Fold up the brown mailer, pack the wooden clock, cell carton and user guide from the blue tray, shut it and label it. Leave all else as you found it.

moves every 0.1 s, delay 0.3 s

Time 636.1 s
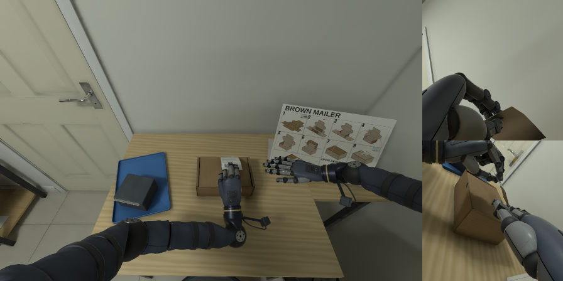C549 R571656333468594513413466536029t556604575i527641600m504654602r482645597l460623585e630576259 L520641340498524597508597476000t515459623i523448625m507446624r490457556l478458551e448623276 E500548

hold
L499507500
L496513500
L496514497
L498511495
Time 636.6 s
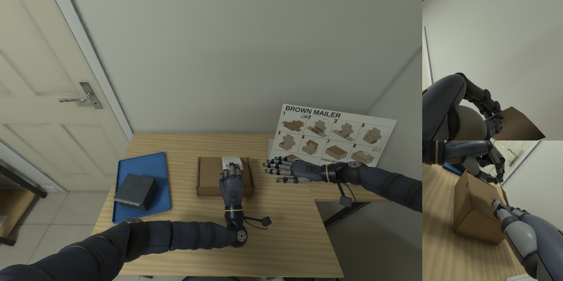C549 R572655333468594513413466536029t556604575i526641600m504654602r482645597l460623585e630576259 L520642340499525597508597475000t515459623i523448625m507446624r490457556l478458551e449623275 E500548

hold
hold
L500500500
hold
hold
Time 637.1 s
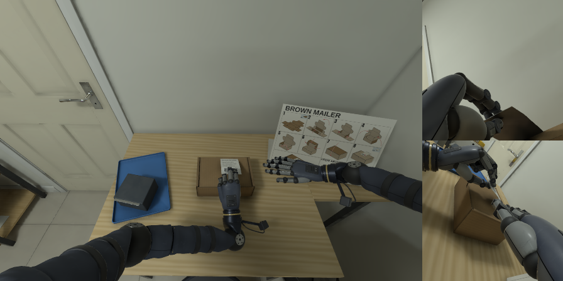C549 R572655333468594513413466536029t556604575i526641600m504654602r482645597l460623585e630576259 L519647339499525597508597476000t515459623i523448625m507446624r490457556l478458551e450624274 E500548

hold
R486501516500493497500 L499500502i499505498m499505498
R473503533499486495500 L498500505500499500500
R466504542498483493500
R466504541498483493500l500500501 Le501501496
R463504536499484494500
